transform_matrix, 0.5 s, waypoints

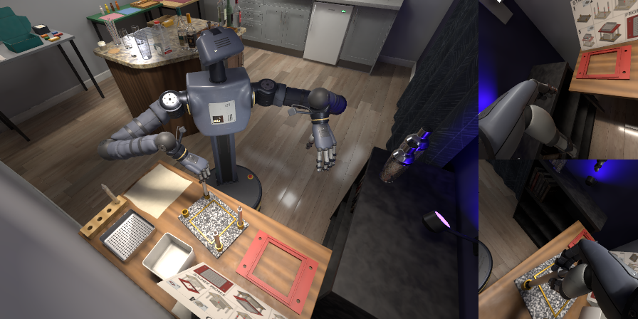R 383 -137 203, 0 -1 -100, 39 92 -1, 11, tips 15 32 124, 21 58 125, 4 58 125, -13 52 122, -28 55 109. L 478 305 315, 0 0 -100, -100 0 0, 96, tips 15 12 123, 21 -106 124, 4 -106 125, -12 -107 122, -28 -104 102. Base. Camera 972 -70 950, -65 11 -75, 19 98 -2
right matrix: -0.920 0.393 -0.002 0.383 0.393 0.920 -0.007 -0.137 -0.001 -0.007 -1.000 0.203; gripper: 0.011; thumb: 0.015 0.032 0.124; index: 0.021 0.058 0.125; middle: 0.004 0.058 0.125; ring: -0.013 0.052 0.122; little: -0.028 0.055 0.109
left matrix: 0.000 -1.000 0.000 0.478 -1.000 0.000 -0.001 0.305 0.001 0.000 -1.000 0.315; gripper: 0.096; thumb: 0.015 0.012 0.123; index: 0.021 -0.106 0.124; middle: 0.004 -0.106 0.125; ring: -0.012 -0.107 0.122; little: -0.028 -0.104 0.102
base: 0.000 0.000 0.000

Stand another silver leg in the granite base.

right matrix: -0.920 0.393 -0.001 0.378 0.393 0.920 -0.006 -0.139 -0.001 -0.006 -1.000 0.192; gripper: 0.000; thumb: 0.016 0.040 0.122; index: 0.020 0.054 0.124; middle: 0.004 0.054 0.124; ring: -0.013 0.053 0.122
left matrix: 0.001 -1.000 0.000 0.478 -1.000 -0.001 0.000 0.305 0.000 0.000 -1.000 0.315
